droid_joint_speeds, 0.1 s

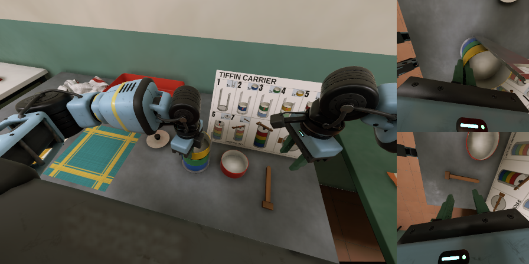R joints 115 43 -92 116 -87 90 -37, 428 -171 200, -1 0 -100, 94 34 -1, 44. L joints 95 33 -82 114 -103 95 -21, 418 114 126, 0 1 -100, 98 -18 0, 3. Torso joints 454. Base. Head 14 50. Camera 160 19 564, 62 16 -77, 24 -97 0

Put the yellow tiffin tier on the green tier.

[0.00, 0.00, 0.00, 0.00, 0.00, 0.00, 0.00, 0.60, -0.04, 0.01, -0.03, 0.01, -0.05, -0.03, 0.00, 1.00, 0.000, 0.000, 0.000, 0.00, 0.00, 0.00]
